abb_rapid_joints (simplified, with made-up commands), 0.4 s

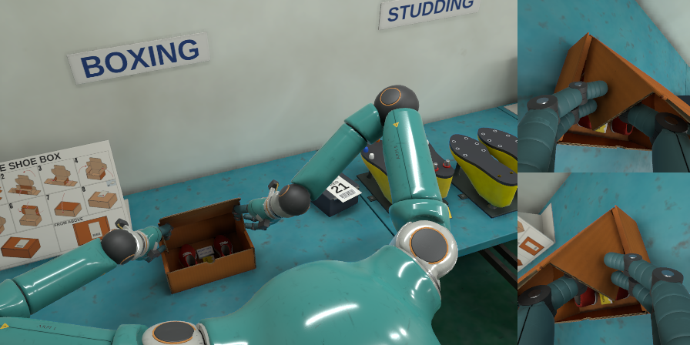R joints 137 58 -118 134 -144 53 73, 505 -44 144, 68 31 -67, -25 -76 -60, 9, tips 0 -15 145, 12 9 145, -12 15 147. L joints 89 89 -70 131 -123 40 11, 526 173 145, 61 -42 -67, 10 -80 59, 4, tips 0 12 144, 12 -4 143, -12 -15 146. Torso joints 417. Base. Camera -338 235 949, 75 -30 -59, -41 -91 -6
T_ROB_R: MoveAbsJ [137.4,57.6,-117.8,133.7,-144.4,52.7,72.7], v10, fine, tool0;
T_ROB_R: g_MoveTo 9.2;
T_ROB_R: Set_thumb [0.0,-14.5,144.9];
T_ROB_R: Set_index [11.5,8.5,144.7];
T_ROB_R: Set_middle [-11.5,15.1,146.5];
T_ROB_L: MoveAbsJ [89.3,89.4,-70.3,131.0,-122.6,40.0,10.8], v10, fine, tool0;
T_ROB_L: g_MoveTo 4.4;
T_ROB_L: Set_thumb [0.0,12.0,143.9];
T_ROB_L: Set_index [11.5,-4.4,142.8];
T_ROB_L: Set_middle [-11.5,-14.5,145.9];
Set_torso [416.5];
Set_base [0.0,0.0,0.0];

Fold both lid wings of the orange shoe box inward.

T_ROB_R: MoveAbsJ [142.4,57.4,-119.2,130.3,-133.8,47.1,68.2], v50, fine, tool0;
T_ROB_R: g_MoveTo 7.1;
T_ROB_R: Set_thumb [0.0,-13.5,144.9];
T_ROB_R: Set_index [11.5,11.5,145.7];
T_ROB_R: Set_middle [-11.5,11.1,145.5];
T_ROB_L: MoveAbsJ [93.6,88.2,-70.5,127.8,-112.7,43.6,5.9], v50, fine, tool0;
T_ROB_L: g_MoveTo 6.9;
T_ROB_L: Set_thumb [0.0,13.0,143.9];
T_ROB_L: Set_index [11.5,-10.4,144.8];
T_ROB_L: Set_middle [-11.5,-10.5,143.9];
Set_base [0.0,-0.1,0.0];
